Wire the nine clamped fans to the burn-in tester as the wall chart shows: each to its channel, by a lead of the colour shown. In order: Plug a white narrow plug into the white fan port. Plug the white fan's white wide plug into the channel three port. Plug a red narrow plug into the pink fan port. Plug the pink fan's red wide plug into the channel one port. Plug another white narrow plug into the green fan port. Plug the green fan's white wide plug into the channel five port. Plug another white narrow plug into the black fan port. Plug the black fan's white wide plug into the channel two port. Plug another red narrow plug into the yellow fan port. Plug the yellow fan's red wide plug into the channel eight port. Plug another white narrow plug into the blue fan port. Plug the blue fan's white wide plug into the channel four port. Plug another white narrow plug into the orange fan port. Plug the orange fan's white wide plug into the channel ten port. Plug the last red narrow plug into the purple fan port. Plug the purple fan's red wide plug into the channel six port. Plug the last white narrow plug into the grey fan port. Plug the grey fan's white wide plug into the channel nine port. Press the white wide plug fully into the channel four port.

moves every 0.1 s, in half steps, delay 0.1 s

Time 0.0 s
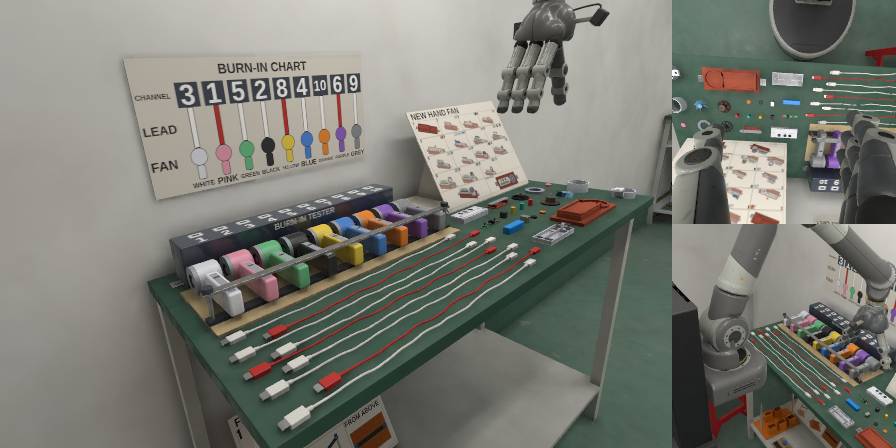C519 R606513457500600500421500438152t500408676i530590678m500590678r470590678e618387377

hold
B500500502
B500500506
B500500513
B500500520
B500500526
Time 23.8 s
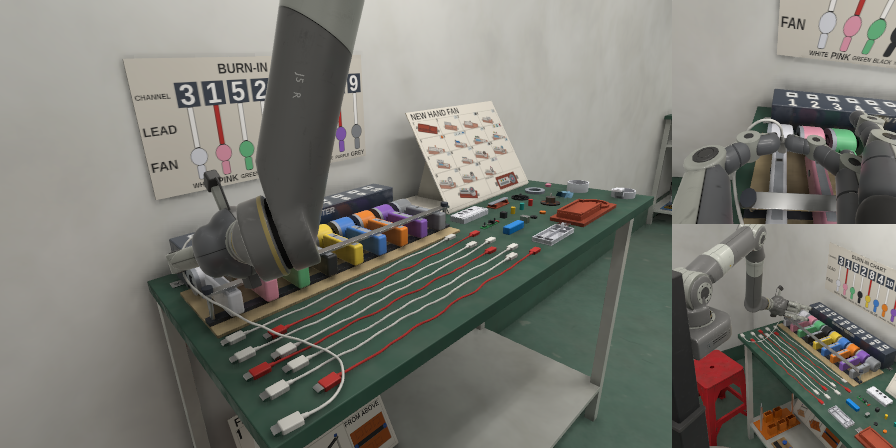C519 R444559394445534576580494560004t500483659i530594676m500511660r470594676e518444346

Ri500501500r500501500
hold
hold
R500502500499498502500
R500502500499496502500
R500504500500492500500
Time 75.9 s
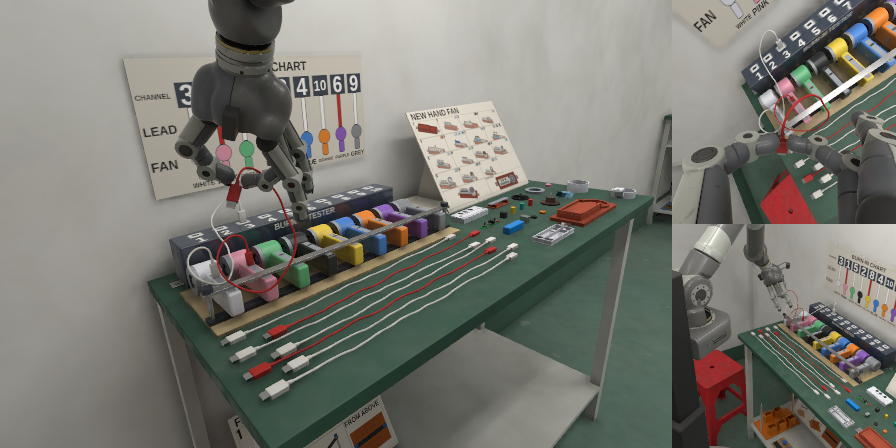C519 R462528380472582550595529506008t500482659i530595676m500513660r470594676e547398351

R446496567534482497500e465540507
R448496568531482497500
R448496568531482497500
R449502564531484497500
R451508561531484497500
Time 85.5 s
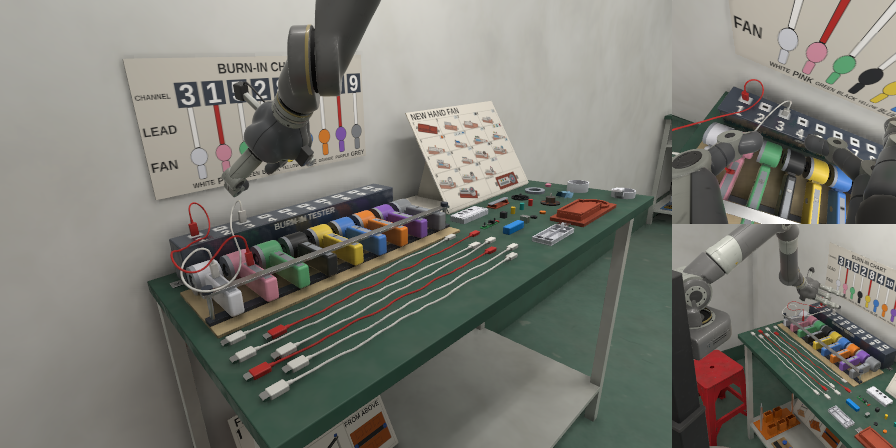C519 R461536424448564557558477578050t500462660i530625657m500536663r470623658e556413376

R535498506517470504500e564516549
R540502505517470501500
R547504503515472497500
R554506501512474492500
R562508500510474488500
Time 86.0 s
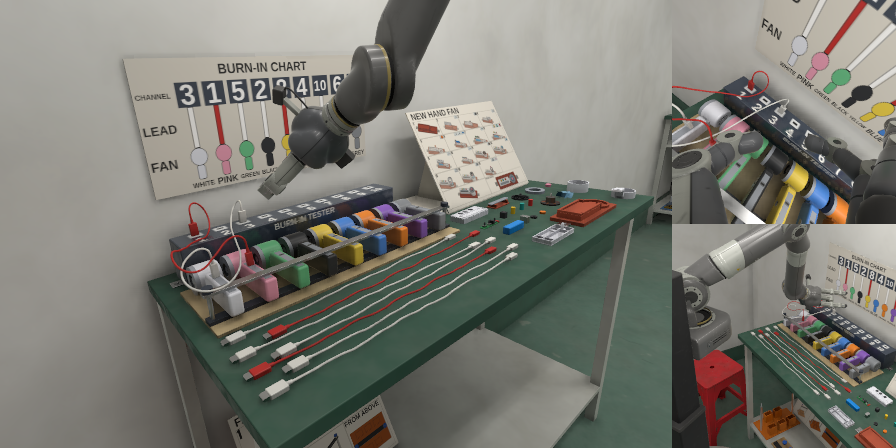C519 R471536425433555550535464587050t500462660i530625657m500536663r470623658e572416387

R569512498508478481500
R576516496507480477500
R582518493505482473500
R587520493503484469500
R590520492503484466500
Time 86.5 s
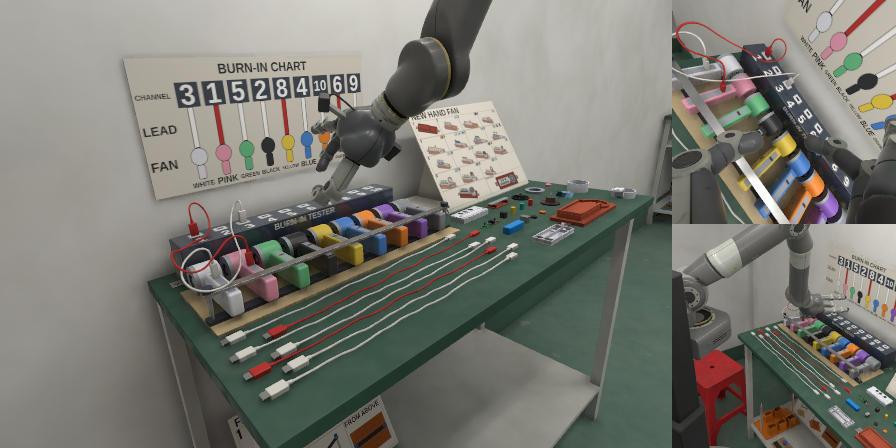C519 R491540423435564540508453588050t500462660i530625657m500536663r470623658e582409386

R590520492503484466500
R589522491503486466500
R589522491503486466500
R587520493504486464500
R589522491504486464500t500502498m500498497
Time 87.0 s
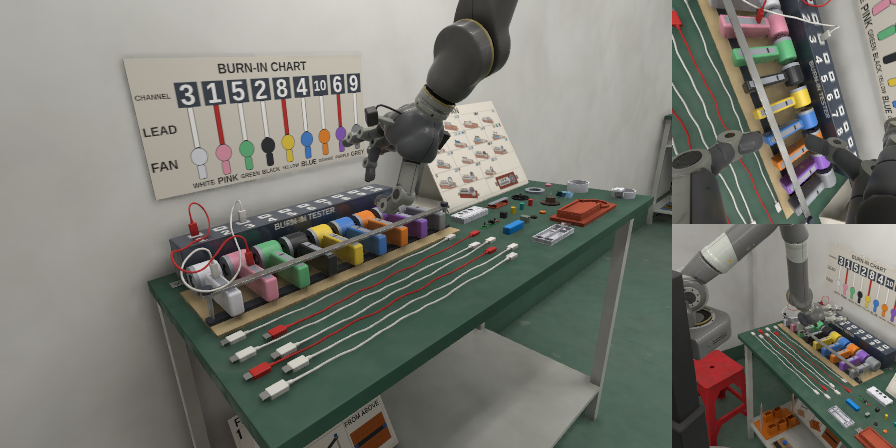C519 R517546421452581534479452585050t500462660i530625657m500536663r470623658e583399379

R589522491504486464500t500511498m500489498
R589522491503486463500t500512498m500488498
R587522493503486466500m500489499
R586524491503486466500t500507499
R582526493503488466500m500495500
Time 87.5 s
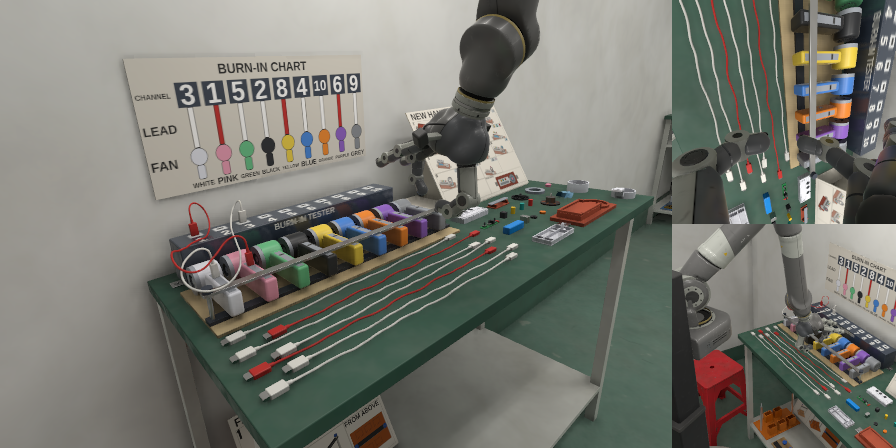C519 R542553418475591532453460578029t500472658i530625657m500525660r470623658e575395372

R574530497503492469500t500502500m500495500
R568536500502494470500t500502500
R563540503500496472500t500503500m500498500
R556546505501500474500t500499500
R547550506501502477500t500502499i500497503m500495498r500499500
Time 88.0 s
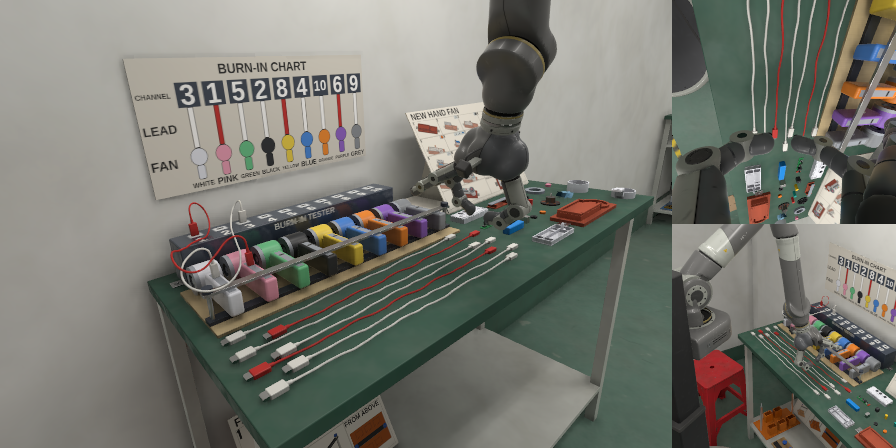C519 R564562417498595532437475573019t500476658i530625657m500519660r470623658e560401369

R542552506500504479500t500500499i500500501m500499500r500501499
R540550508498504480500t500503498i500498502m500496498r500500499
R530538507500502484500t500502500i500501499m500502501r500505496
R517524504501502490500
R507512501t500501501i500504497r500503497
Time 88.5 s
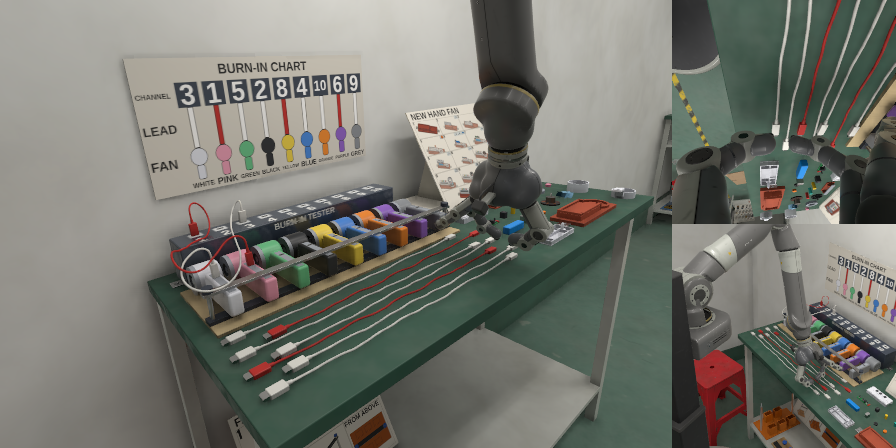C519 R576575419516594530435487575014t500478657i530622660m500516659r470620661e545417370

R503504500r500504496
Ri500502498
hold
hold
R500504500
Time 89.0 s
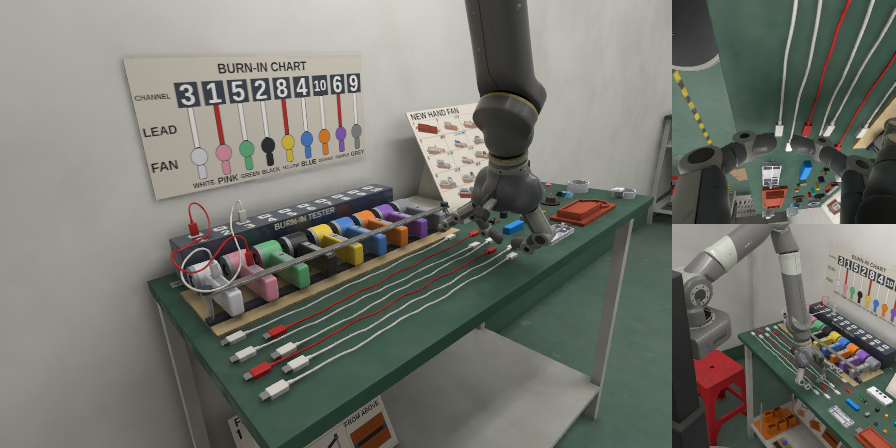C519 R577577419518594530435488575015t500479658i530625657m500518660r470621660e544419370

R500510500
R498518499501502498500
R500526497
R500524497
R501520498
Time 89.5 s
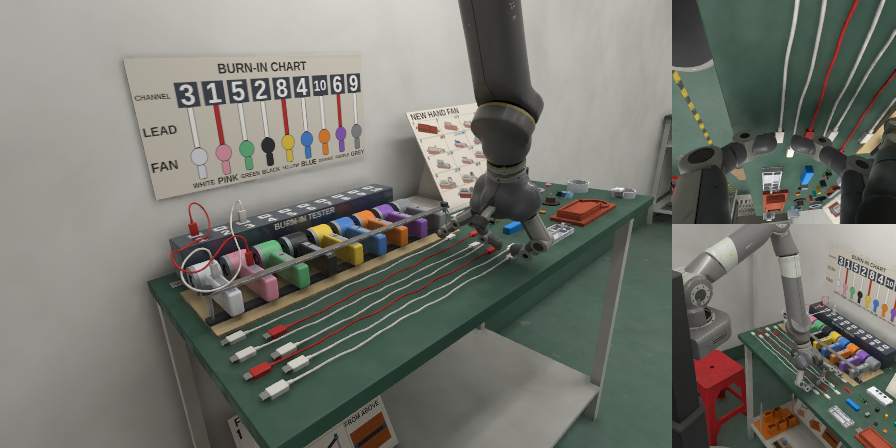C519 R577580419519593531436488576015t500479658i530625657m500518660r470621660e541424370

R500516500
R500512500
R499508502
R499508502
R499508502500500500500t500504501m500495500r500504497
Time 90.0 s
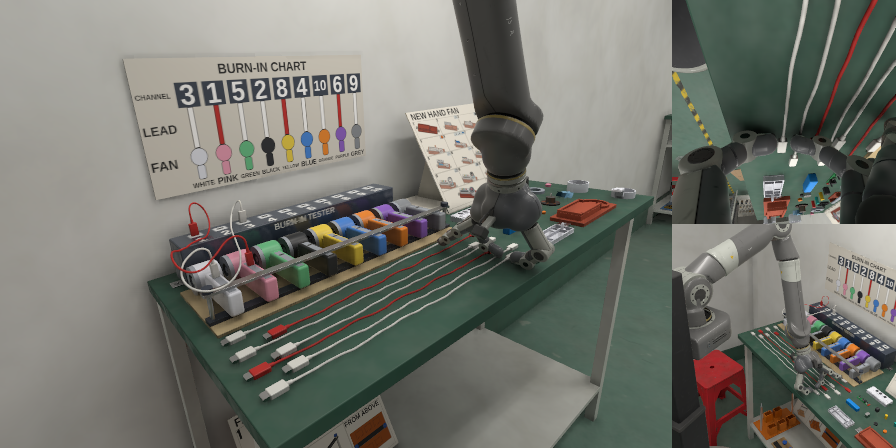C519 R577584418519593530436489576015t500480657i530625657m500518660r470621660e540427371

Rt500503502
Rm500495500
Rt500502502m500495500
Rt500502502m500495500
Rt500498502m500499500
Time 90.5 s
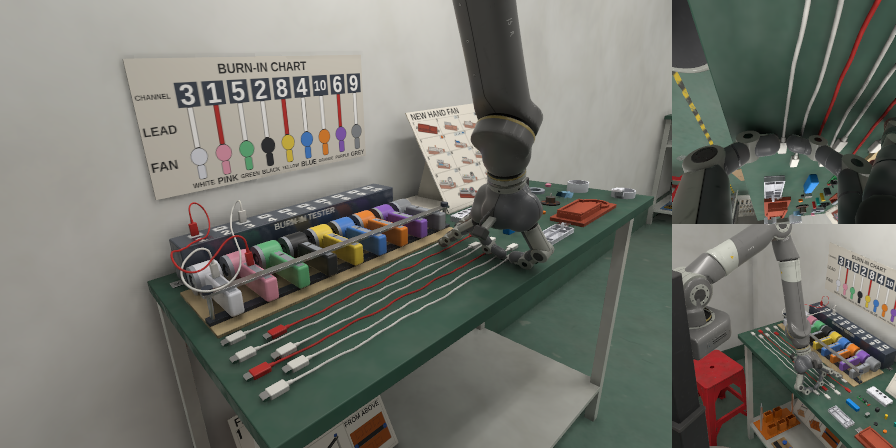C519 R577584418520593530436489576006t500483656i530625657m500513660r470624657e540427372

Rt500499500i500497502m500497497r500497502
Rt500501499i500493506m500495496r500493506
R497506503t500501500i500493506r500493506
R496502502t500502501i500492506m500495498r500492506
R497498500i500492506r500492506
R500492500t500503500i500492506m500495498r500492506
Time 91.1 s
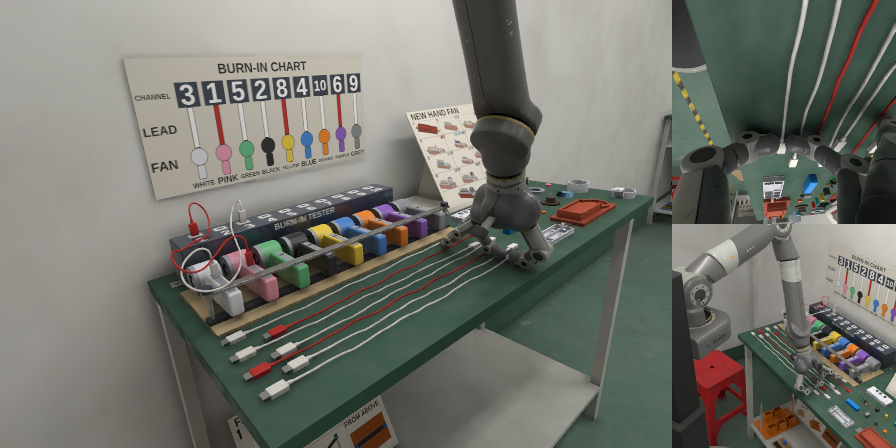C519 R577584418520593530436489576005t500482656i530619662m500511659r470617663e540427372

R500484500i500492505m500495498r500492505
R500478500i500492505r500492505
R500478500t500502499i500492505m500497499r500494504
R500482500
R500488500i500499501r500501499
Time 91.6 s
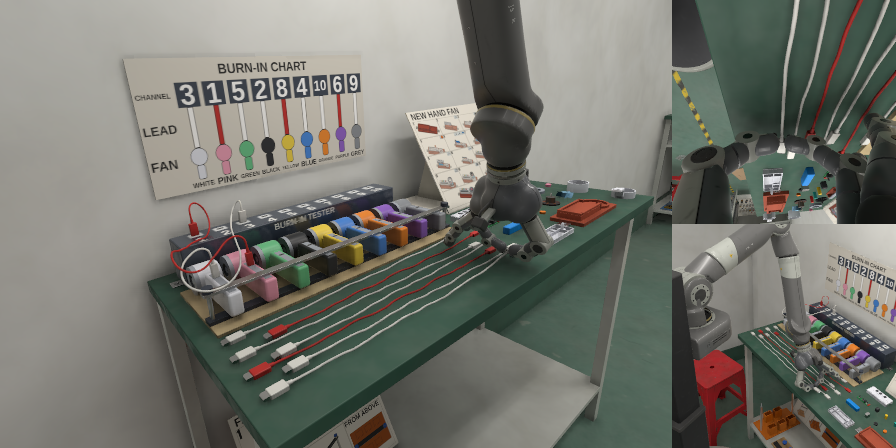C519 R577580419519593530436489576005t500482658i530607669m500511660r470606671e541423370

Ri500502499r500503498
R500498500i500504498r500504497
hold
Ri500503498r500503498
R502496501t500503499i500500499m500495498r500501499
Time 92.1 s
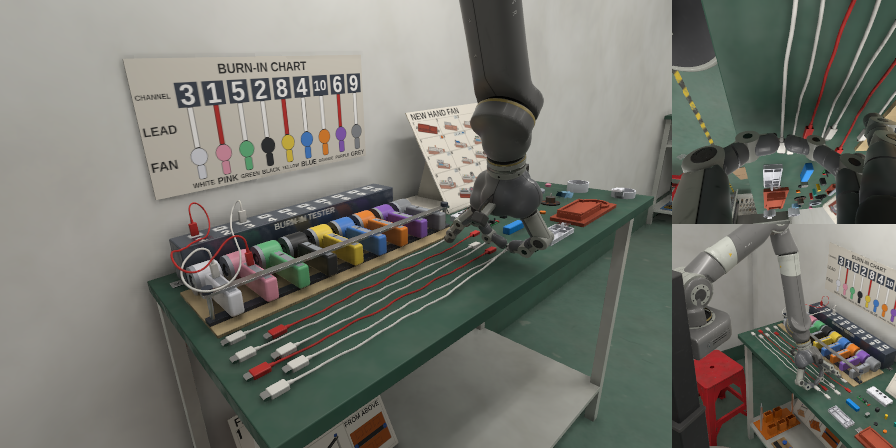C519 R577578418519593530436489576005t500482658i530609669m500511660r470608670e542421369

R502486501502502501500t500504498i500497501m500494497r500495503
R503470503503506503500t500505498i500493504r500492505
R506448502506510505500i500492505m500493496r500492505
R509434505508514506500i500492504r500493504
R510428506511518509500i500492504
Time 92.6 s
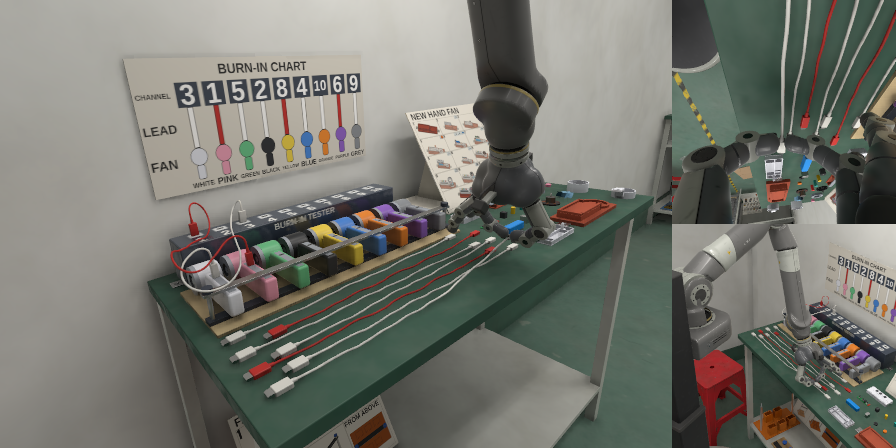C519 R578571419519593532439485578005t500482658i530603672m500511660r470602673e544415367

R512430508512520510500t500506497m500491495r500497501
R515436507512522513500t500507496m500489494r500497501
R516438509513526516500t500508496i500498501m500488493r500497501
R511442509514528517500t500509495m500487492
R493452505513526519500t500510495m500486492r500498501
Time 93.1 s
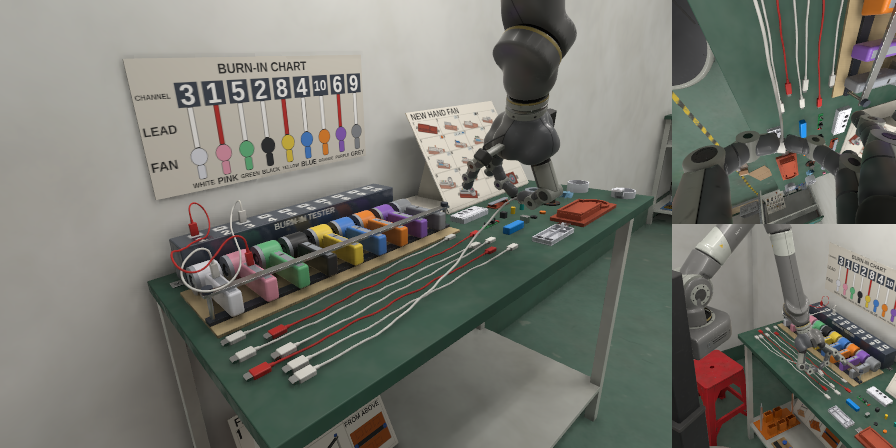C519 R581552421515591539459470586005t500482658i530596676m500511660r470596675e554398360

R464464496509520523500
R435476490508516528500
R412486486505514531500m500485491
R399492480504510532500
R396492480504510532500
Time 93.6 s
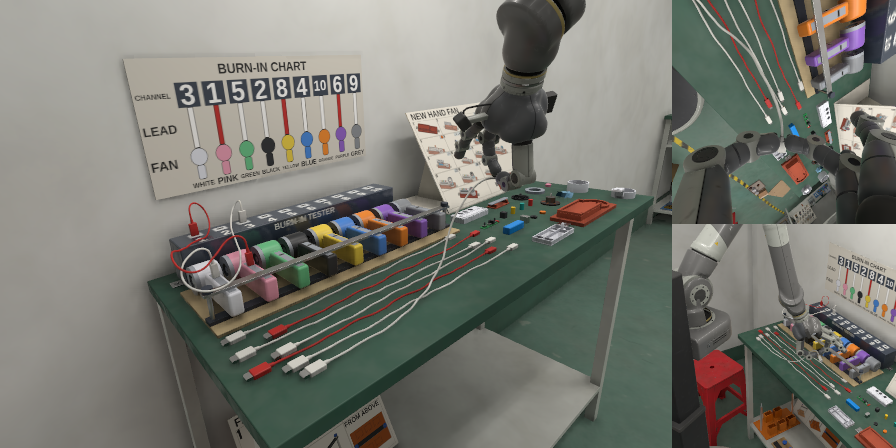C519 R568543420502589545486455588004t500483659i530595676m500511660r470595676e562389354

R396492480504510532500
R395492479503510534500
R395494479504510535500
R396494480504510535500
R396494480506508534500
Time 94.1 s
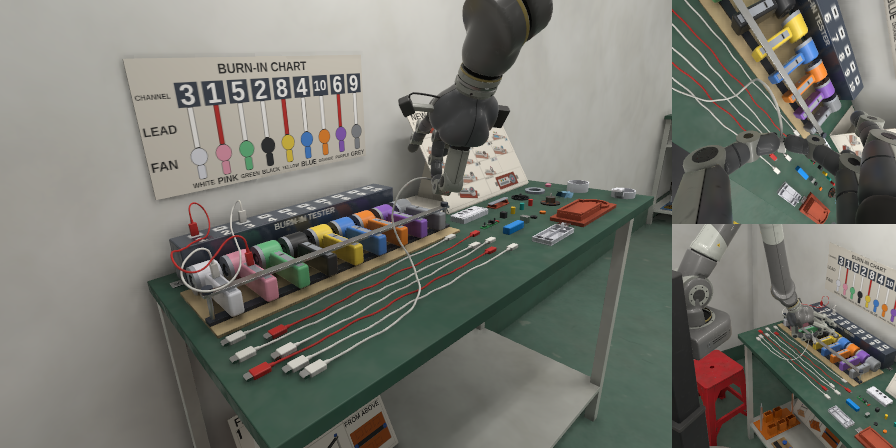C519 R539541414480584550510451587004t500483659i530595676m500511660r470595676e563388354

R396492480506508534500
R396494480503510534500
R401498481503510534500
R404502484506510534500
R413506489506512534500
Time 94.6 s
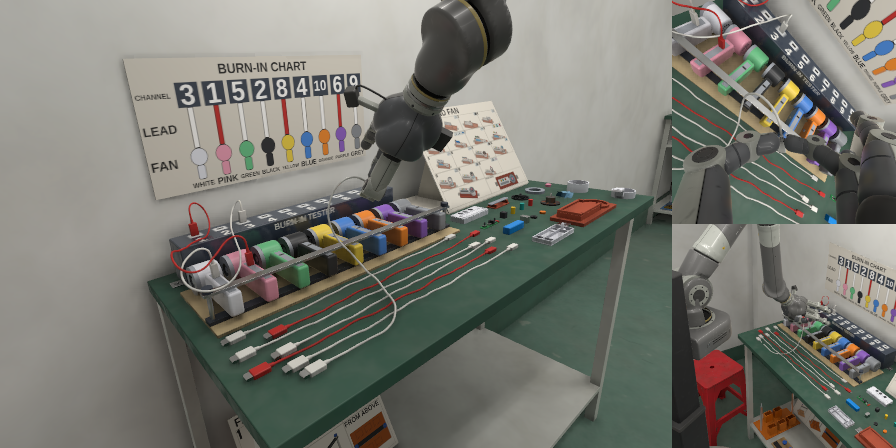C519 R510539409460573556534455582004t500483659i530595676m500510660r470595676e558393357

R419512494503512534500
R426516498503512534500e459556523
R435522503503514534500
R440528506501516533500
R446532512501516533500
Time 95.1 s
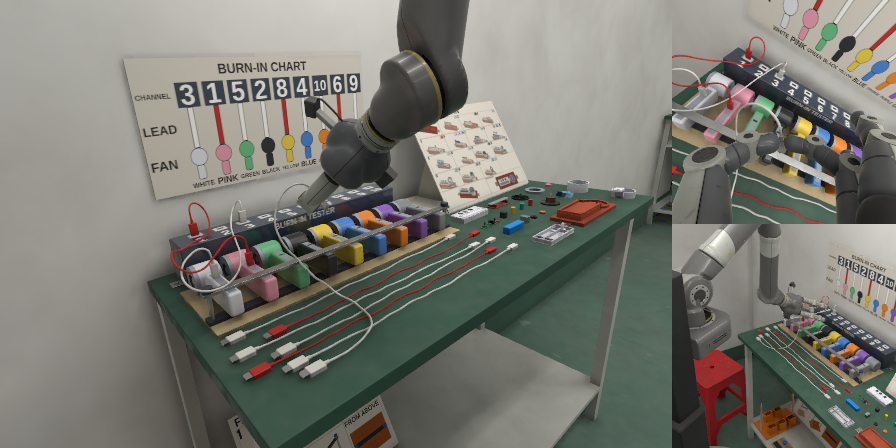C519 R487542408448556564557467575004t500483659i530595676m500510660r470595676e546407362

R451534514500516534500
R454536514500516534500
R459536515501514530500
R464536512501512524500t500510493m500486492
R477532509501508517500
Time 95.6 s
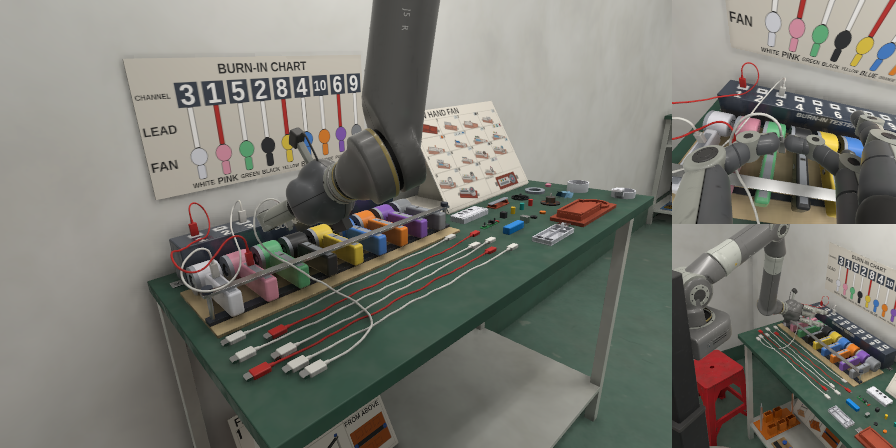C519 R473551412444540573575488565004t500483659i530595676m500510660r470595676e538429369

R486530504501504511500
R494526500i500499500m500487493
R500522500t500507495i500498501m500491495r500499500
R502514501t500505497m500494497
R500510500m500493496
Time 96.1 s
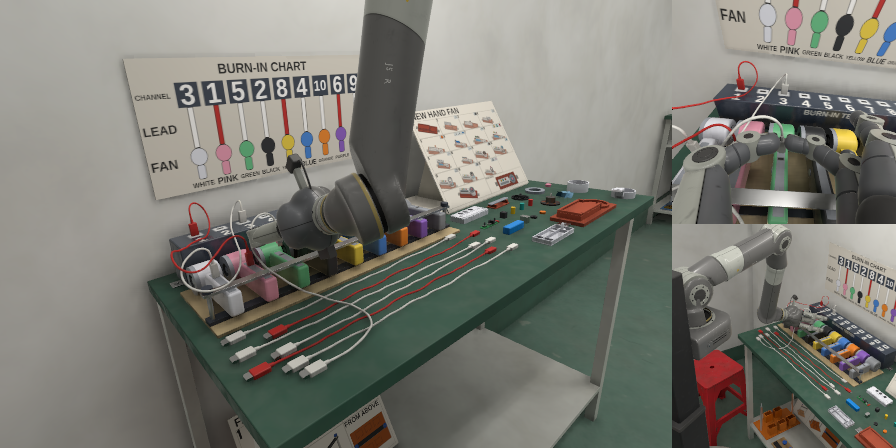C519 R469559413444534575579495561004t500483658i530594676m500511661r470594676e535440371

Ri500501500r500501500
hold
hold
R503500500
R502504501
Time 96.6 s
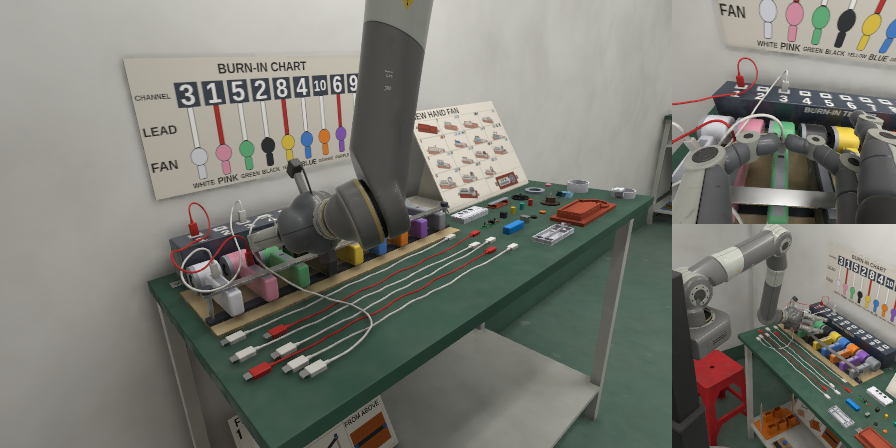C519 R469560413444534575579495562004t500483658i530595677m500511661r470595676e534442371

R500508500
R500510500
R500510500
R500508500
R500506500
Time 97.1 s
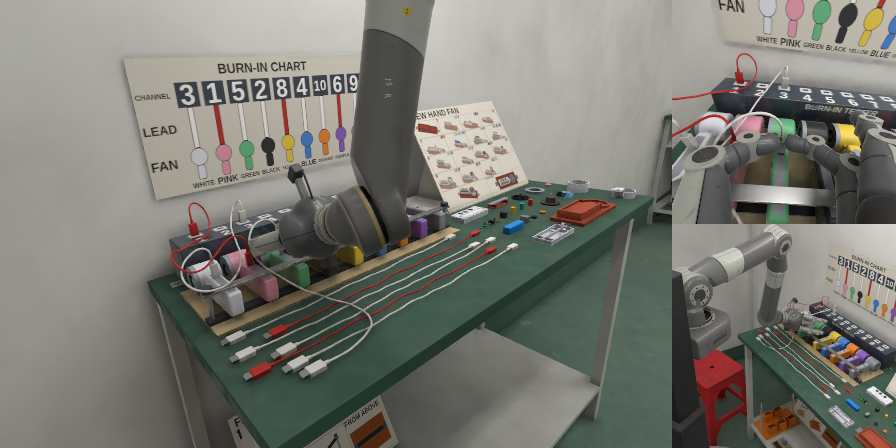C519 R469562413444534575579494562004t500483658i530595677m500511661r470595676e534443372

R500506500
hold
Rt500505496m500491495
Rt500506496m500490494
Rt500507495m500489493
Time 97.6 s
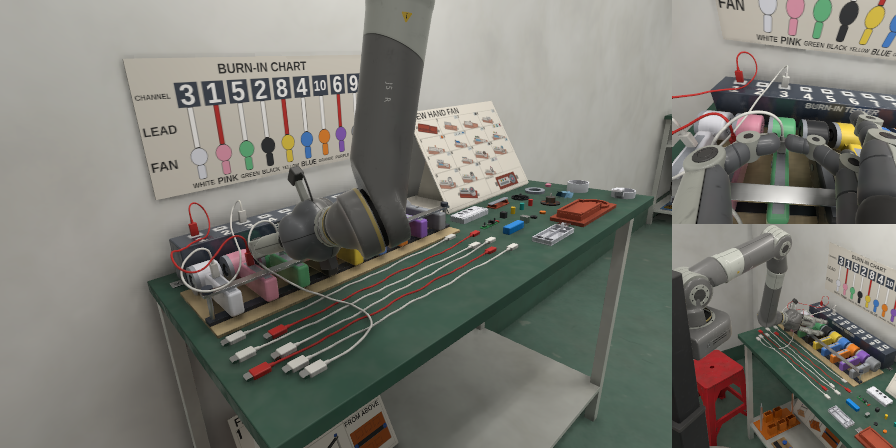C519 R469563413444534575579494562004t500483658i530595677m500511661r470595676e534444372

Rt500509494m500486491
R500502500497502497500t500511493m500483489
R500500500491502492500
R500500503485502487500t500510495m500485491
R500500503477502483500t500509495i500499500m500486492r500499500
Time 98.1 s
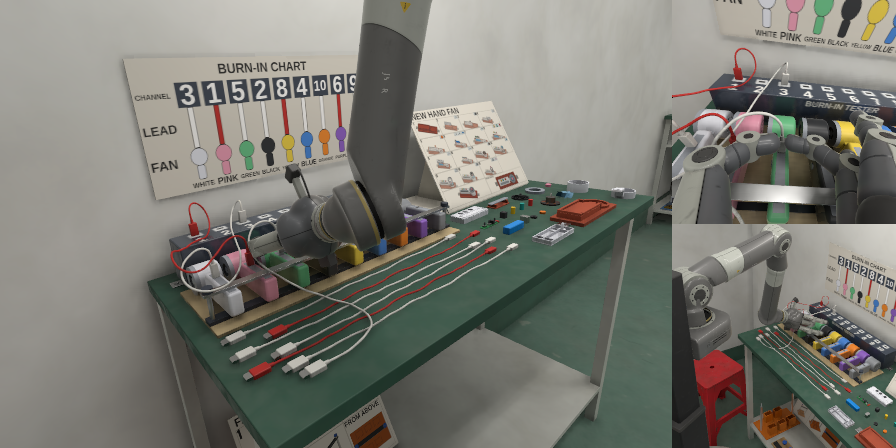C519 R469563413446540574579494561004t500483658i530595677m500511661r470595676e534442371

R500500503474502481500t500506497i500498500m500491495r500498500
R500500503473502480500t500505497i500499500m500492495r500499500
R500504503476500482500r500501500
R499506502482500484500t500507497i500501500m500489494
R502512501488500490500m500490495
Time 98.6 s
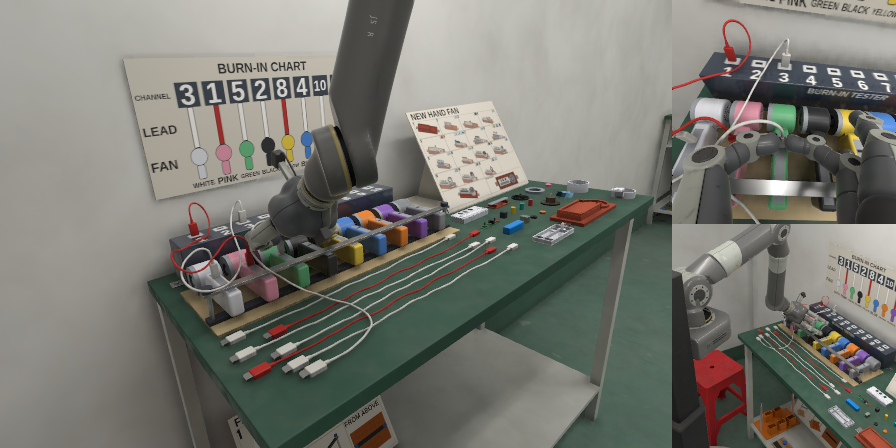C519 R469564414455563563579495561005t500483658i530593677m500511660r470594676e538429370

R500518500t500508497m500488494
R500518503t500509496m500486493
R500518503t500510495m500485491
Rt500511494m500483490
R502512501t500512494m500481489
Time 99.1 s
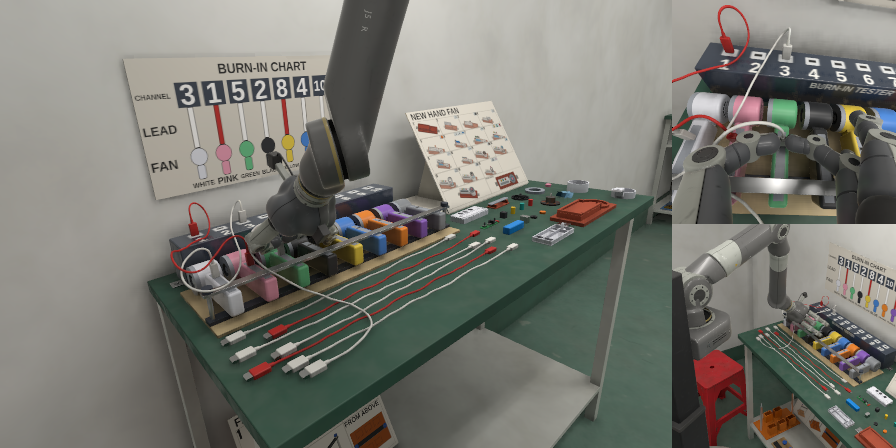C519 R469565414457567561579495561005t500483658i530594677m500511660r470594677e538428369

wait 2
R500510503
R502506501
R502502501
R502498501
R500496500
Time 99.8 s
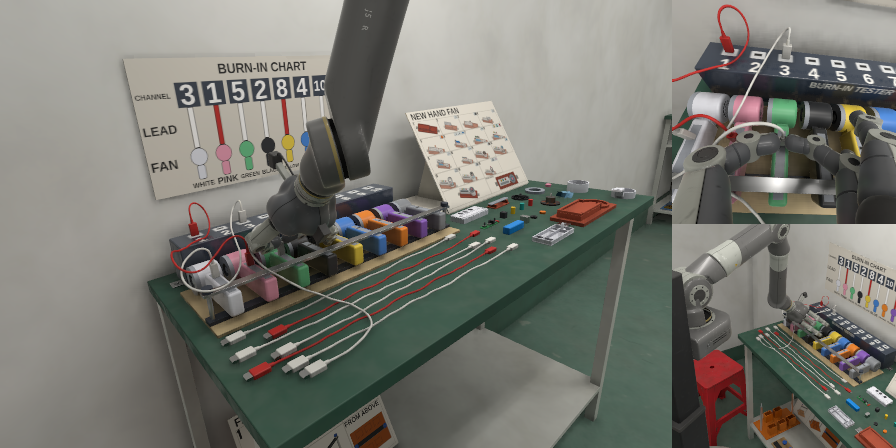C519 R469565414457567560579495561004t500483658i530594677m500511661r470594677e538428369

R500494500
Rt500509495m500485492r500499500
Rt500508495m500487492
Rt500509495m500485491
Rt500511494m500484490r500501500
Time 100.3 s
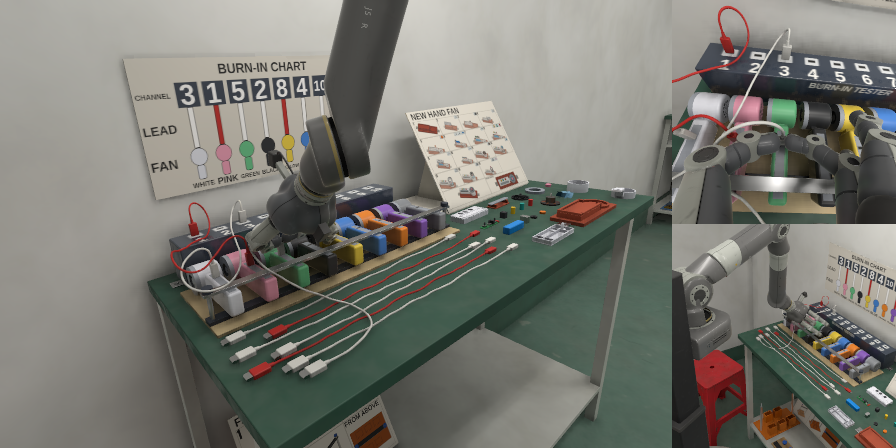C519 R470565414457567561579494561004t500483659i530594677m500511662r470593677e538427369

Rt500512493m500482488
Ri500502499r500502499
Rt500506495i500512494m500491492r500512494
R503498500t500499498i500521487m500502497r500521487
Rt500496499i500522486m500508498r500522486
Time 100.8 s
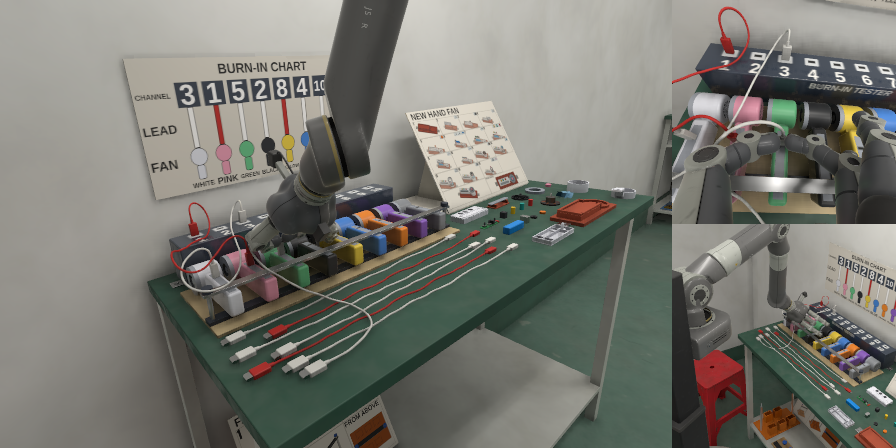C519 R470564414457567561579494561004t500483659i530600674m500511661r470601674e538427369

Rt500495500i500516489m500509500r500518487
Rt500496500i500511492m500507501r500511492
Ri500508494r500507494
hold
hold
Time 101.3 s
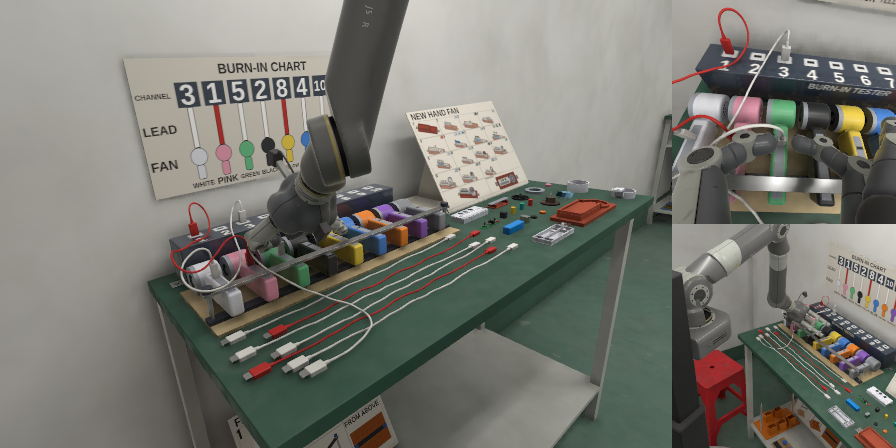C519 R470564414457567561579494561017t500479658i530624658m500519660r470623658e538427369

R503498497
R505492491
R511480483
R516470475t500498500m500502500
R523464464494502500500t500489501m500510500
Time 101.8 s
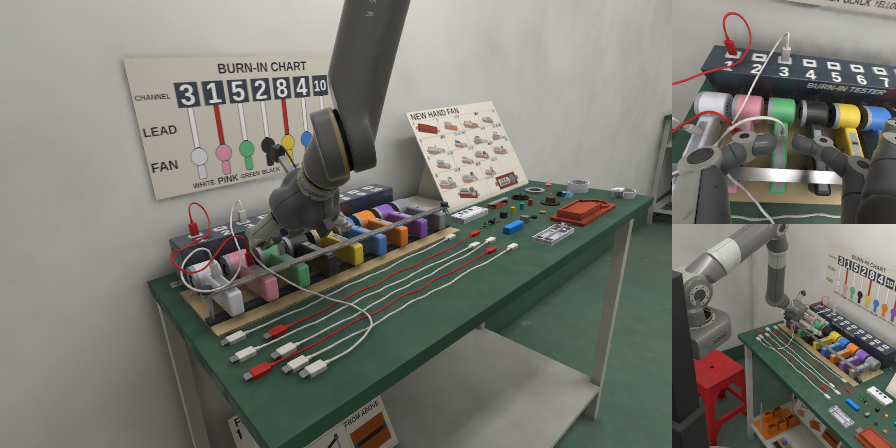C519 R472561411457567561579494561017t500479658i530625657m500519660r470624657e539425368

R529462454487506502500t500483503m500516502
R534464445479508506500m500514502
R537470434471510510500
R538474433467512508500
R536476436467512508500
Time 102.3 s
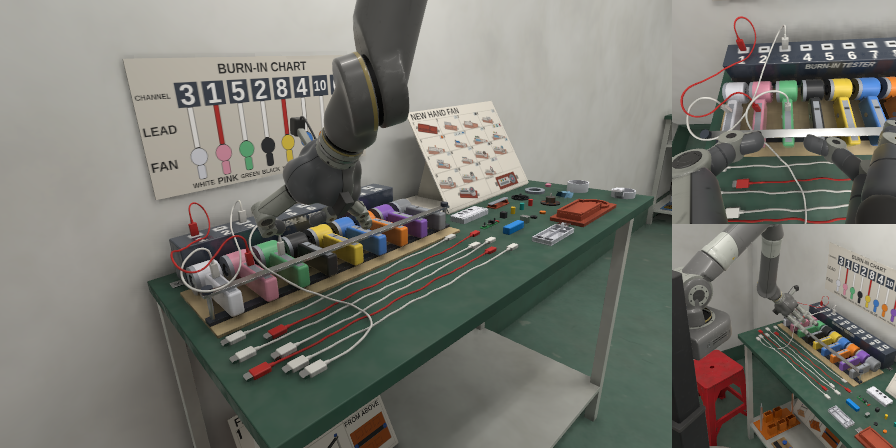C519 R481552395457575551583510555049t500463660i530625657m500535662r470624657e547410366

R529482441468514507500
R524488447469516505500
R516494456471518504500
R511498465471522504500
R507504470472524502500
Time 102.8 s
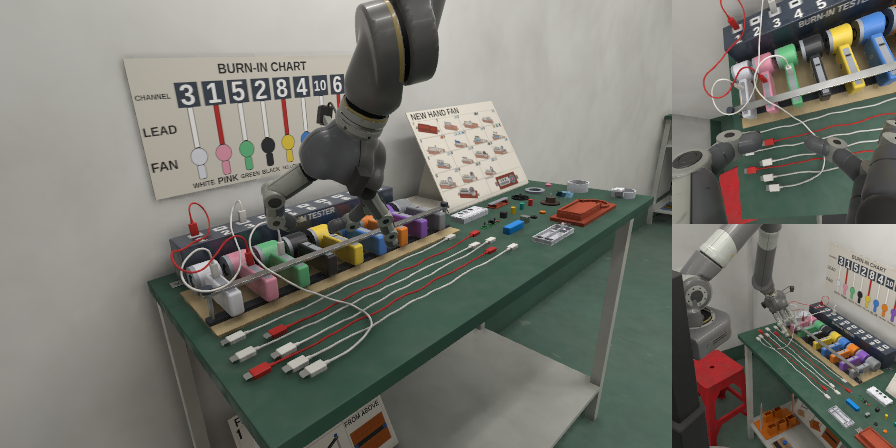C519 R487548381459584535589528536051t500461660i530625657m500536662r470624657e557401366

R503508471473524501500
R499510473473524501500
R501510474473524501500
R502508476475524502500e505502507
R502508476475524502500e504504508
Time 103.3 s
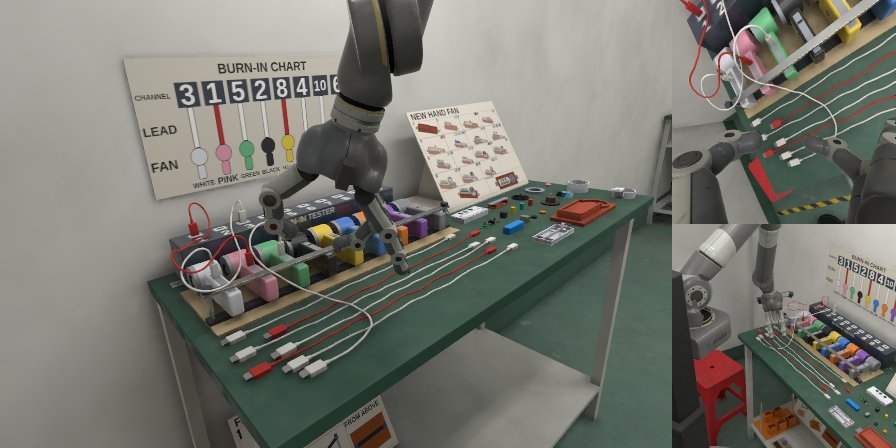C519 R488550373464591521593536505051t500461660i530625657m500536662r470624657e558400365

R504510477473524501500e500502503
R504510477473524501500t500503498m500498498e499502502
R502510476476524501500t500512497m500489498e497504500
R502510476476524501500t500513497m500489498
R502510476473524501500t500510498m500489499
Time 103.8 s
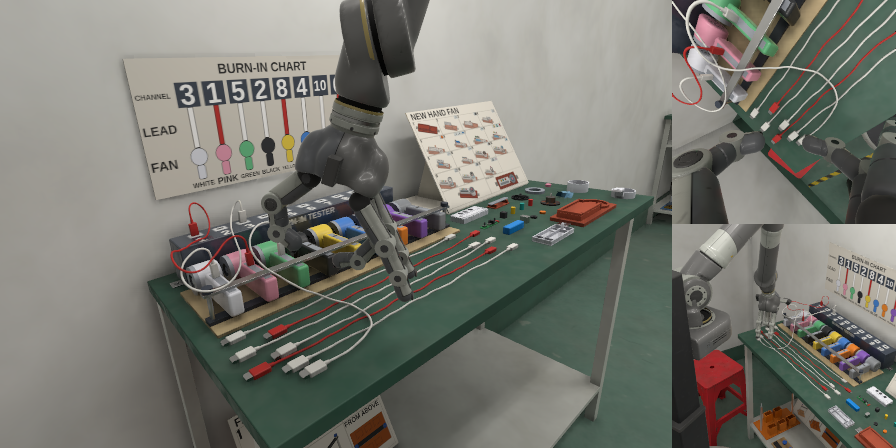C519 R489553365467594507590534474040t500467659i530625657m500530661r470624657e558401366

R504510477473524501500t500507500m500495500
R502512476476524501500t500504500m500495500
R504516474476524501500t500502500e476504482
R505524475476524498500t500502500m500498500e459506468
R502530476478522495500t500500499i500499501m500496498r500499501e454516471
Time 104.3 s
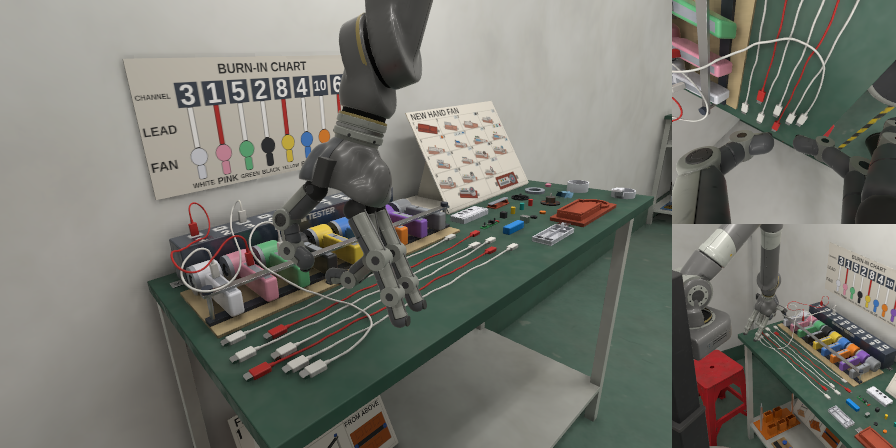C519 R490557358466594492580525446021t500476658i530625657m500521660r470624657e554401364

R502544476481520492500t500501500i500499500m500499500r500501500e451528480
R504554480482520490500m500501500e449540483
R503556481483518489500i500501499m500502501
R501556480483518489500i500503497
R500544484489514491500i500503497
